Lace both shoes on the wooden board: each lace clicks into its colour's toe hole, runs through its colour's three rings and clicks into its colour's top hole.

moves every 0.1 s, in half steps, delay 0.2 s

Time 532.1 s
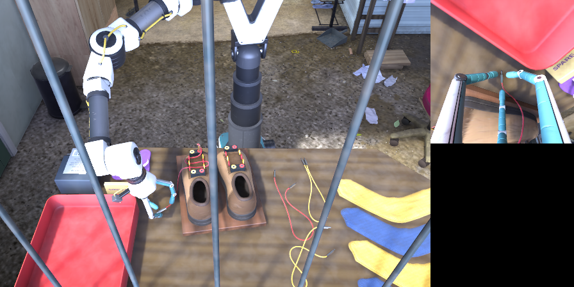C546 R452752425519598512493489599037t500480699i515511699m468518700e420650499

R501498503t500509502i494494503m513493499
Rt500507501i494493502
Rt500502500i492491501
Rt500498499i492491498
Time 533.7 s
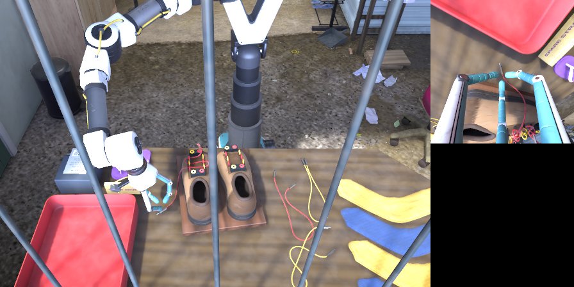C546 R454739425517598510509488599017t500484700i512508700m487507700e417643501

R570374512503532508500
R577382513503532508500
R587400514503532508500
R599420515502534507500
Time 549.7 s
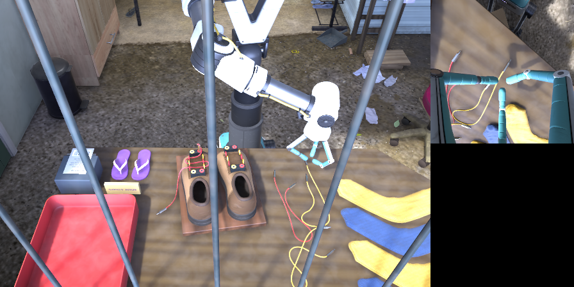C546 R578748467500600500600500509019t500484667i514508667m486508667e497640475

hold
hold
R501506503
R501518503500498500500
R500538500
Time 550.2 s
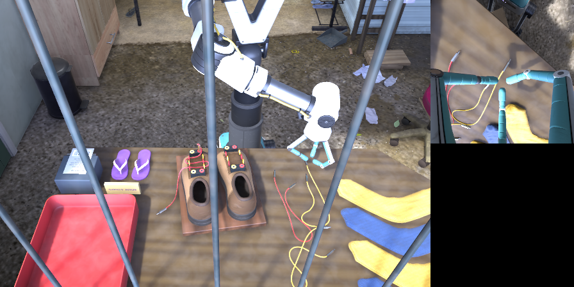C546 R578749467500600500600500509019t500484667i514508667m486508667e497641475

R500552500
R500552500
R501540503498500499500
R499528502
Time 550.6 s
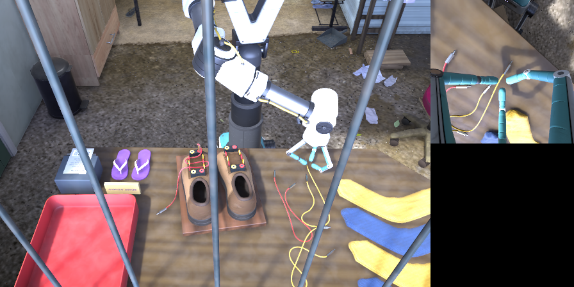C546 R578756467500600501600500510019t500484667i514508667m486508667e498646476

R499520502
R501512503
hold
hold
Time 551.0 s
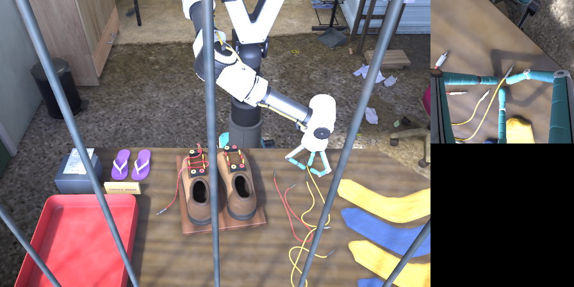C546 R578761467500600500600500510019t500484667i514508667m486508667e498648476

Rt500502500i498499500m502498500
Rt500505500i496498500m504497500
Ri496498500m504497500
Rt500504500i496497500m504498500
Rt500504500i496497500m504498500
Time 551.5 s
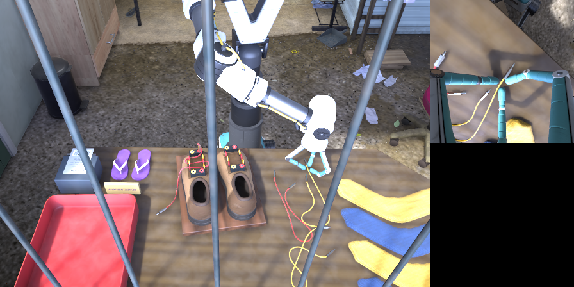C546 R578761467500600500600500510012t500488667i511507667m489506667e499648476

Rt500504500i496497500m504498500
Rt500504501i496498500m504498500
Rt500504501i496498500m504498500
Rt500504501i496497500m504497500
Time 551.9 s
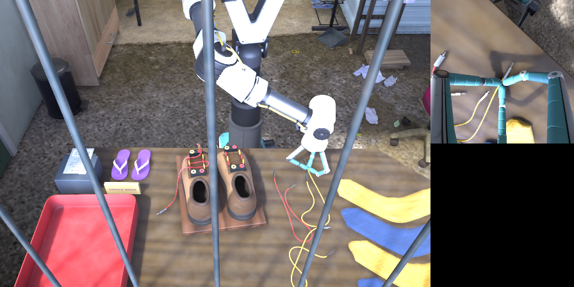C546 R578761467500600500600500510002t500493667i506504667m494504667e499648476

Rt500505499i495497499m505497499
R502502501t500501499i499499499m506497499
Rm503498498
Rt500509494i490494492m510494492
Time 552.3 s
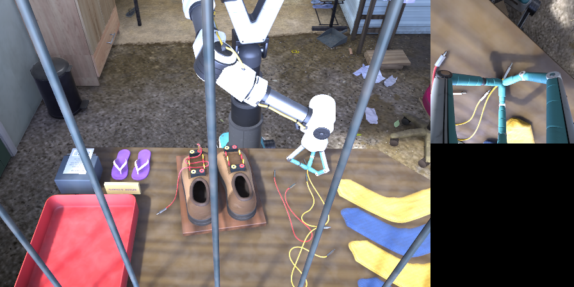C546 R578760467500600500600500510000t500494669i506504669m495503669e499648476

Rt500516489i481489486m518490486
Rt500521485i476486481m524486480
hold
hold
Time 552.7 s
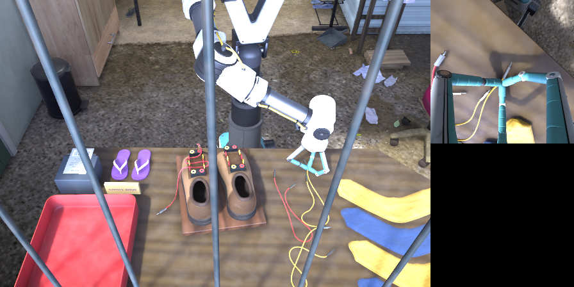C546 R578761467500600500600500510000t500495667i505503667m496503668e499648476

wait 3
R501498503
R501490503
R501480503
R501460503
